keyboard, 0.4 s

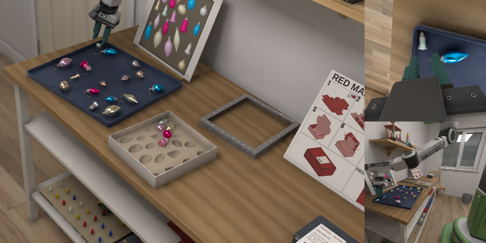R -220 1024 1916, -22 97 9, 91 24 -33, 28. Base. Camera 1087, 5 59 81, 100 -9 0

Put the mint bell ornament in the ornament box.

> a5 f20 w2 i2 e3 j6
